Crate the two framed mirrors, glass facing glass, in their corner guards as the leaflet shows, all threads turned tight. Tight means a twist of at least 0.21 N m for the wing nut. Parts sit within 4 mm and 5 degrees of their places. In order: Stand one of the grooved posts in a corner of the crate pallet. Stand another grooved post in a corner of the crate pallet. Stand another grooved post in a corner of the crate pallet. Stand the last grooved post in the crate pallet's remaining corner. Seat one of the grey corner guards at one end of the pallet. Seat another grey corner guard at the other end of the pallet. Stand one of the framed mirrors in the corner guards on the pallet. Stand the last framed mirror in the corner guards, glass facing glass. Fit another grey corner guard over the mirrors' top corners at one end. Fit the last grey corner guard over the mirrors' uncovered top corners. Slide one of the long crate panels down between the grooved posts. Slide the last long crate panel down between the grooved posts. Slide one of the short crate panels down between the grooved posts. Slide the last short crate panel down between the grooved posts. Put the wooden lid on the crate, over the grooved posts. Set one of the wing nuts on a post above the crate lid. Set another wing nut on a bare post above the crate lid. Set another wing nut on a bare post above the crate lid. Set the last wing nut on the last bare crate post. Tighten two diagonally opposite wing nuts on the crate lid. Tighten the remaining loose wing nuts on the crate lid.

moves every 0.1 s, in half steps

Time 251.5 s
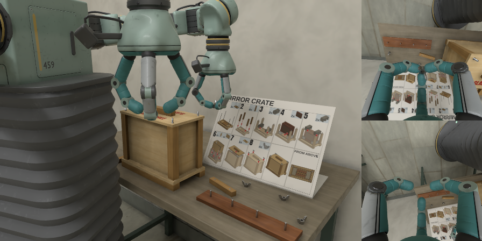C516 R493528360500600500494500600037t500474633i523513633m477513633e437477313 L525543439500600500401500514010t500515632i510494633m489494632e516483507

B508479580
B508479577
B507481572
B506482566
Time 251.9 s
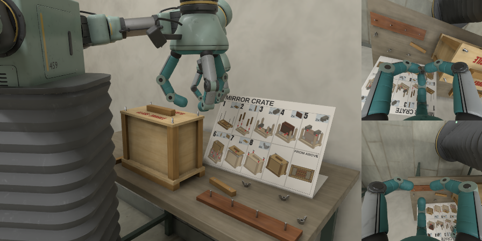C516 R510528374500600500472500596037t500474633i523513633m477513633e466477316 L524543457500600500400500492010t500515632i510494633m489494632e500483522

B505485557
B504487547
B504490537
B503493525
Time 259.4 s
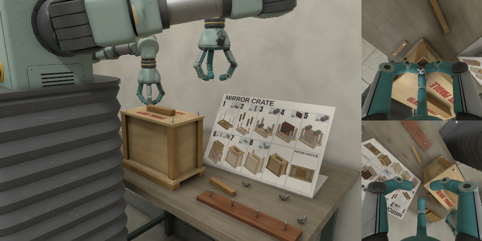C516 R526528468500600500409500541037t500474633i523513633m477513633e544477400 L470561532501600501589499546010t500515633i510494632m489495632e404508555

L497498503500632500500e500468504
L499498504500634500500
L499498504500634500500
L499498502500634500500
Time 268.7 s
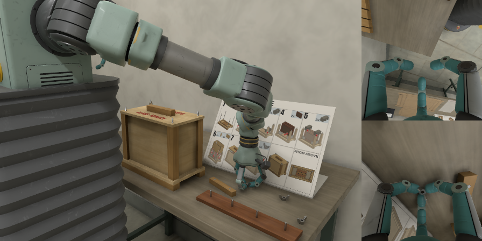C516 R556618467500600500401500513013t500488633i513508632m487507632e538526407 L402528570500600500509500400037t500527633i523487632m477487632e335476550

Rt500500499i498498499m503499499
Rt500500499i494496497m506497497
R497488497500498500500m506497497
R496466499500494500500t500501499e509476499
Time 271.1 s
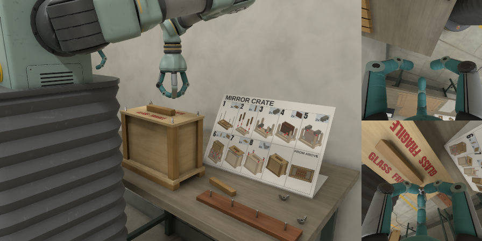C516 R492547493500600499595499467010t500488632i512507632m489506632e532471435 L402528570500600500509500400037t500527633i523487632m477487632e335476550

R375508547502392501500
R376510545502394501500
R374514544502394501500
R376516545500394500500
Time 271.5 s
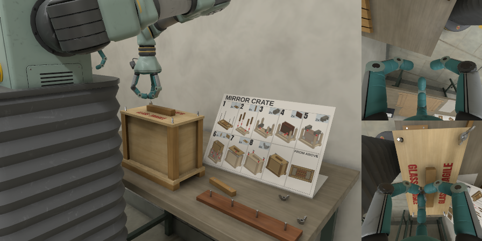C516 R470549502500600500595500532010t500488632i512507632m488506632e520470453 L402528570500600500509500400037t500527633i523487632m477487632e335476550

R383518543500400500500
R393518539500410500500
R416520530501428503500
R446528518501452503500
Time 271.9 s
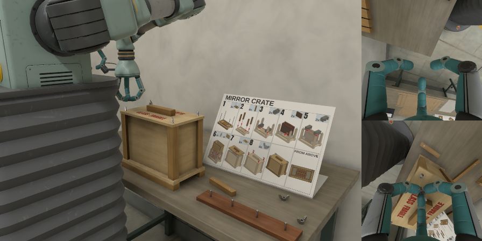C516 R452553509500600500566500575010t500488632i512507632m488506632e505471466 L402528570500600500509500400037t500527633i523487632m477487632e335476550

R474526507501474503500 L502496494
R491518501
hold
Rt500500499
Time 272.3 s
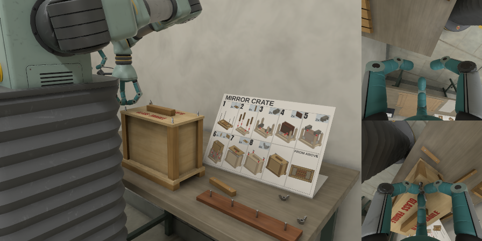C516 R450556510499600500560500580010t500488632i512507632m488506632e503474469 L402528570500600500509500400037t500527633i523487632m477487632e335476550

hold
R500496496t500499500i494499496
R500498494
R499502491504500500500
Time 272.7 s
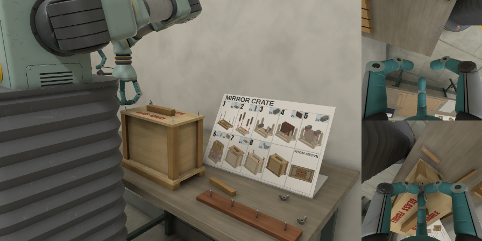C516 R450556510499600500560500580010t500487632i512507632m488506632e503474469 L402528570500600500509500400037t500527633i523487632m477487632e335476550

R499506487t500501500
R498508489504500500500
R499510491
R500510496
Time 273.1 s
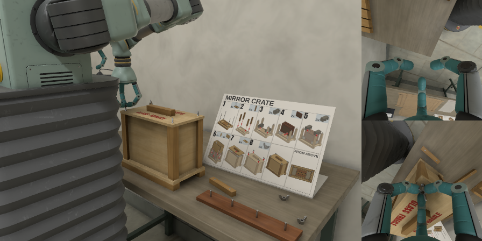C516 R450558509500600503560498580010t500488632i512507632m489506632e504475469 L402528570500600500509500400037t500527633i523487632m477487632e335476550

R500512496
R500512496
R500512496
R501508496i494499497
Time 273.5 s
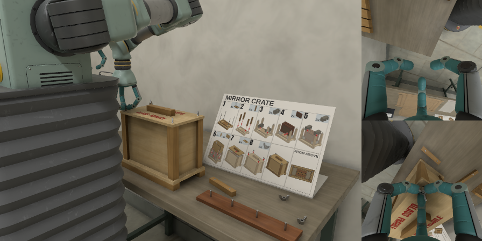C516 R449561509500600502560498580010t500488632i512507632m489506632e503476469 L402528570500600500509500400037t500527633i523487632m477487632e335476550

hold
R501500496
hold
hold
R501500496502528501500
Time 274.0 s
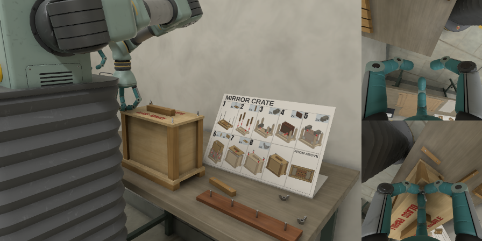C516 R449561509500600502560498580010t500488632i513507632m489506631e503477469 L402528570500600500509500400037t500527633i523487632m477487632e335476550

R501500498502560501500
R499500497502596501500
R499500497500618500500
R498500499500632500500
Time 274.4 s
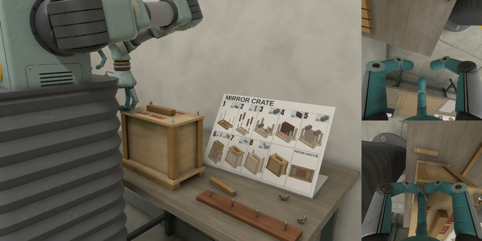C516 R449561509501600503594498534010t500488632i513507632m490506631e504479469 L402528570500600500509500400037t500527633i523487632m477487632e335476550

R498500499500638500500
R498500499502640501500m504499499e500536504
R498500499502640501500
R500500500500640500500
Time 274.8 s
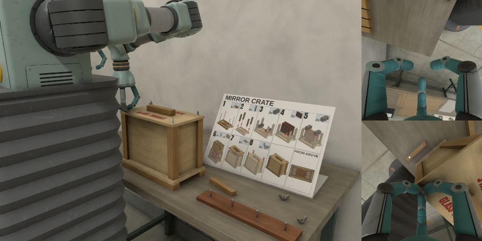C516 R449561509503600501588498452010t500488632i513507632m490506632e504484470 L402528570500600500509500400037t500527633i523487632m477487632e335476550

R500500500500640500500
R500500500500640500500e499544504
R502500501501640498500
R502500501500640500500
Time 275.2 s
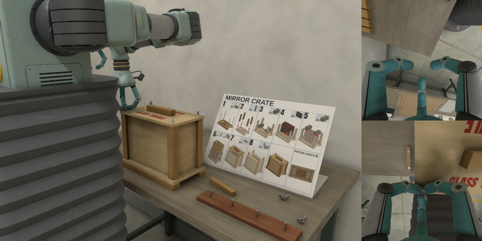C516 R449561510503600498522498402010t500488632i513507632m489506632e504490470 L402528570500600500509500400037t500527633i523487632m477487632e335476550

R502500501500640500500
R504500500500638500500
R504500500501638498500t500502499i495497498m503498498
R503500497501640498500e502550494
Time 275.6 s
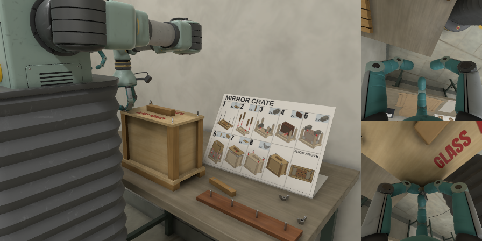C516 R449561510501600497442498419010t500488632i513507632m489507632e505497469 L402528570500600500509500400037t500527633i523487632m477487632e335476550

R503500497501640498500
R503500497500640500500
R503500497500640500500i494499497
R504500495500640500500
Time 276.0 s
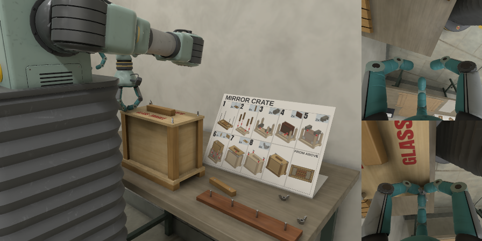C516 R450561510498600497401498490010t500488632i513506632m489507631e506506468 L402528570500600500509500400037t500527633i523487632m477487632e335476550

R504500495500640500500e495558490
R502500494500638500500
R502500494501640498500
R502500494501640498500
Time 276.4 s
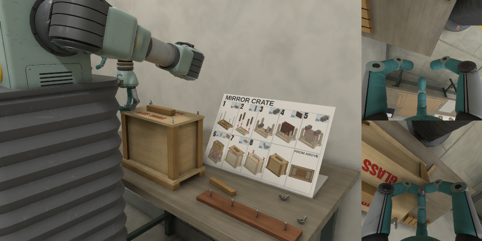C516 R450561509497600499426499568010t500488632i513506632m489507631e505515466 L402528570500600500509500400037t500527633i523487632m477487632e335476550

R500498494501632498500
R500500496502592501500
R501500496502548501500
hold
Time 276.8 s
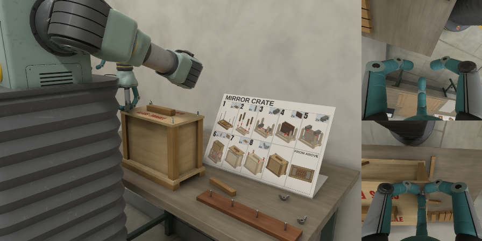C516 R450561509497600501469498595010t500488632i513506632m489506631e504521465 L402528570500600500509500400037t500527633i523487632m477487632e335476550

hold
hold
R501498498
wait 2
R501498496i493499497
Rt500501499i494500497m502499499
Ri497500499m501499500
Rt500499500i501500500m499500500
Rt500498500i502501500m498501500
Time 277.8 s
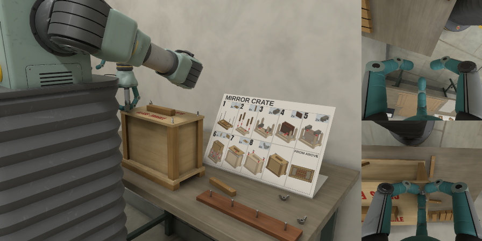C516 R450561509497600501470498595011t500488632i514507632m489507632e504521465 L402528570500600500509500400037t500527633i523487632m477487632e335476550

Rt500496500i503501500m497502500
Rt500495500i503502500m496502500
Rt500489501i509506500m491505501
Rt500489501i508506500m491505501
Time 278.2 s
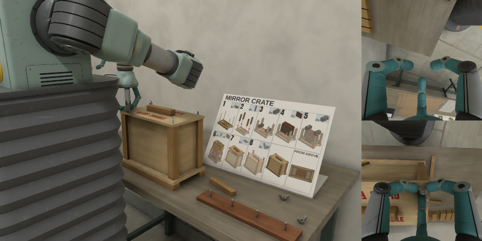C516 R450561509497600501470498595021t500482632i518509632m485509632e504521465 L402528570500600500509500400037t500527633i523487632m477487632e335476550

Ri505504501
Ri501502500
Rm498501500
hold
R499496497
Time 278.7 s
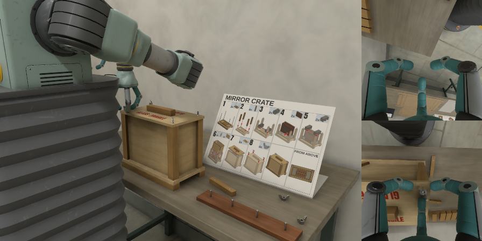C516 R450561509497600501470498595037t500473633i523513632m477513633e504521465 L402528570500600500509500400037t500527633i523487632m477487632e335476550

R499482497
R501462496
R517440489500496500500
R536430479500492500500
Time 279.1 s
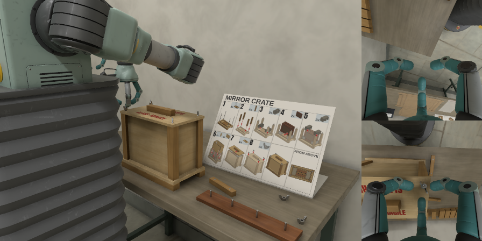C516 R451555508497600501468498595037t500474633i523513632m477513633e505518466 L402528570500600500509500400037t500527633i523487632m477487632e335476550

R572442461500490500500
R606464446500488500500
R629484436500486500500
R638494430499486497500
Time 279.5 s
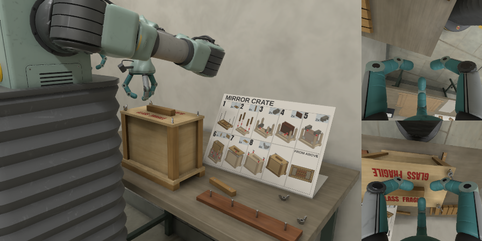C516 R470549500497600501461498592037t500474633i523513632m477513633e518511456 L402528570500600500509500400037t500527633i523487632m477487632e335476550

R638496430499486497500
R635496431499486497500
R633498431500486500500
R633498431500486500500
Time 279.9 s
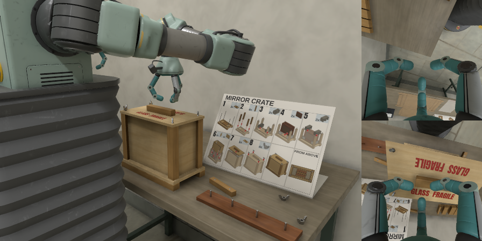C516 R494549488497600501453498588037t500474633i523513632m477513633e534508435 L402528570500600500509500400037t500527633i523487632m477487632e335476550

R636498430499486497500
R638498430499486497500
R635510431499486497500
R633522433500486500500
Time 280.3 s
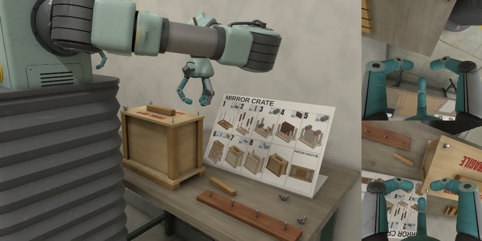C516 R518550476498600500446499584037t500474633i523513632m477513633e542505413 L402528570500600500509500400037t500527633i523487632m477487632e335476550

R625544436501486498500
R620564438501486498500
R609584443499486497500
R602598447499486497500
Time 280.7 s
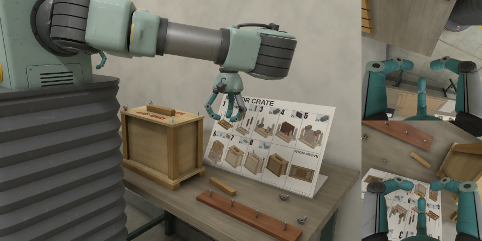C516 R539562466498600500439499579037t500474633i523513632m477513633e544507397 L402528570500600500509500400037t500527633i523487632m477487632e335477550

R596604451501486498500
R594606450501486498500
R593606452501486498500
R594606450501486498500
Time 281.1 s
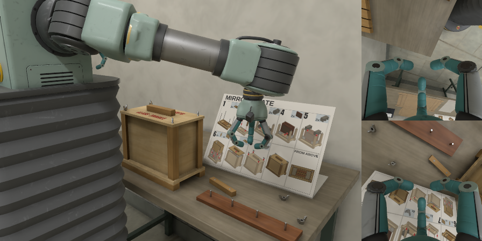C516 R556581457498600500432499573037t500474633i523513632m477513633e542514389 L402528570500600500509500400037t500527633i523487632m477487632e335476550

R593606452501486498500
R591606451501486498500
R585600457501488498500
R577588461501490496500
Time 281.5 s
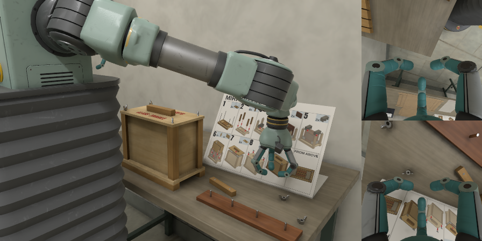C516 R572600449498600500426499567037t500474633i523513632m477513633e540521389 L402528570500600500509500400037t500527633i523487632m477487632e335476550

R558566471501492496500
R540546479501494498500
R521524489501496498500
R508508495
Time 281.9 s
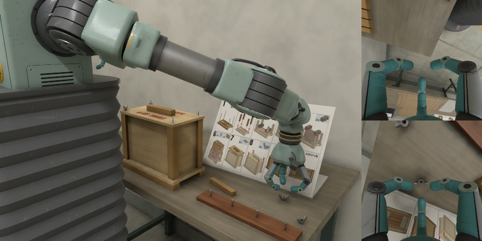C516 R580608446499600500424499565037t500474633i523513632m477513633e539526393 L402528570500600500509500400037t500527633i523487632m477487632e335476550

hold
hold
hold
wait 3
R496520499t500502500i499499500m501499500
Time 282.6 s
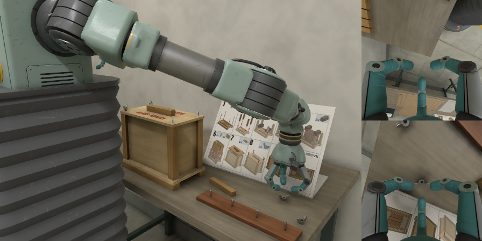C516 R580608446500600500424500565037t500474633i523513632m477513633e539526393 L402528570500600500509500400037t500527633i523487632m477487632e335476550

R498542499500502500500t500504498i496498498m504498498
R496554499t500502500i499499500m501499500
R498548499t500503499i497498499m504498499
R498530499t500499501i501500501m499500501
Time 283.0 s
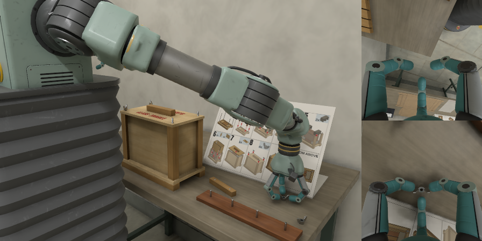C516 R580617446499600500424500565030t500477632i520512632m480511632e537530396 L402528570500600500509500400037t500527633i523487632m477487632e335476550

hold
hold
hold
Rt500504501i496498501m504498501
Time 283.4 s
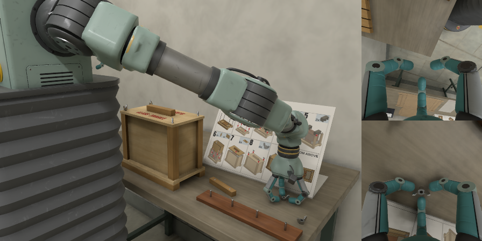C516 R580618446500600500424500565032t500476632i521512632m479511632e536531397 L402528570500600500509500400037t500527633i523487632m477487632e335476550

hold
Rt500504500
Rt500504500i496498500m505498500
Ri496498500m505498500
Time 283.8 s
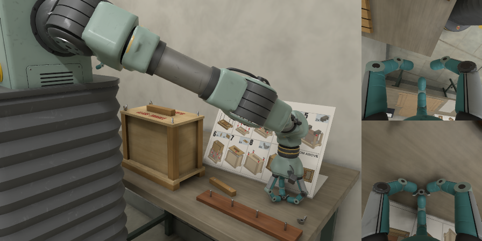C516 R580618446500600500424500565021t500481633i516509633m484509633e536531397 L402528570500600500509500400037t500527633i523487632m477487632e335476550

R499500497t500503500i496498500m504498500
Rt500504500i496498500m504497500
Rt500504500i496497500m504497500
Rt500504500i496497500m500499500
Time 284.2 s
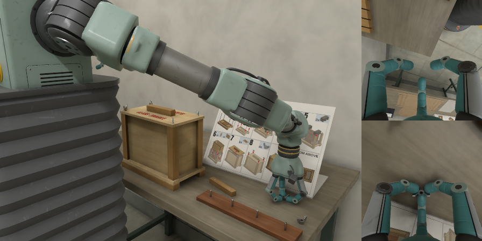C516 R580618446500600500424500565013t500485633i513507633m488507633e536531397 L402528570500600500509500400037t500527633i523487632m477487632e335476550

Rt500500499i498499498m502499498
Rt500501498i496499497m504498497
Ri497499497
R496488499500498500500t500503499i496498498m506497498
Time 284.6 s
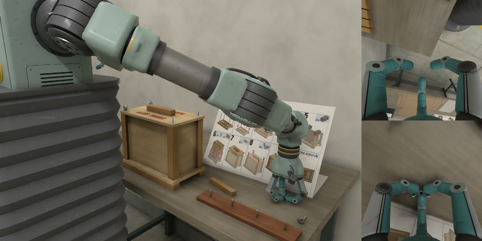C516 R580618446500600500424500565011t500485632i511506631m488507632e536531397 L402528570500600500509500400037t500527633i523487632m477487632e335476550

R494466498500494500500
R487442501500476500500
R475426503500448500500i496499498
R461418507500420500500m504496497
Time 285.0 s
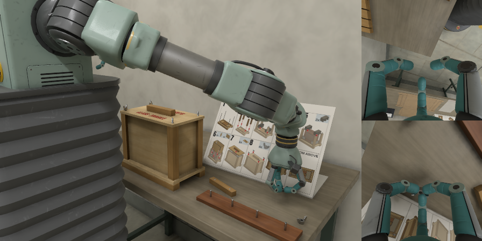C516 R577609447500600500413500549009t500486632i510505631m489508633e538527393 L402528570500600500509500400037t500527633i523487632m477487632e335476550

R456414509500404500500i498500499m504495496
R453412510500398500500
R452412509499396502500
R450412509499396502500
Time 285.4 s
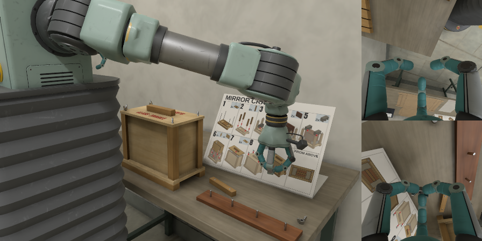C516 R569594449500600500401500489009t500486632i510505631m489507632e541517386 L402528570500600500509500400037t500527633i523487632m477487632e335476550

R450412509499396502500
R452412509500396500500
R452412509500396500500
R452412509499394502500
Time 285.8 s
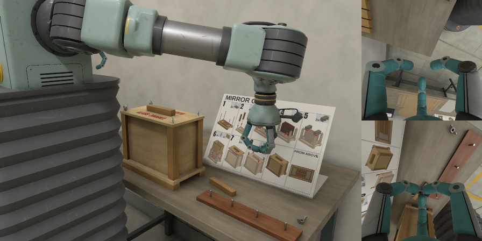C516 R560579451501600500427501432009t500486632i510505631m489507632e543507383 L402528570500600500509500400037t500527633i523487632m477487632e335476550

R452414509499394502500
R449416511499396502500t500503498m503495497
R447418510500396500500
R443424510500396500500
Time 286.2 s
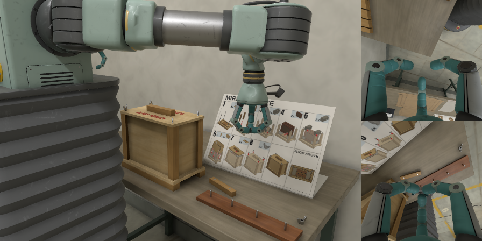C516 R551564453501600500483500401009t500486632i510505631m489507632e544498383 L402528570500600500509500400037t500527633i523487632m477487632e335476550

R440434511500394500500
R432446515499394502500
R427456517499396502500i499501500m503495497
R421466517499396502500
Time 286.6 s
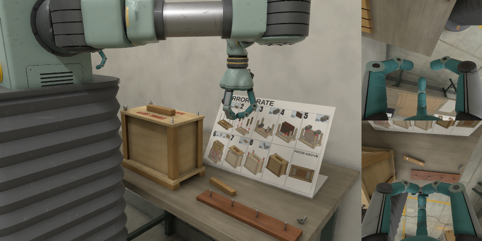C516 R540555456500600500546500411009t500486632i510505631m489507632e545491385 L402528570500600500509500400037t500527633i523487632m477487632e335476550

R416476517500396500500
R409486519500394500500
R407492520500396500500
R404496521500396500500
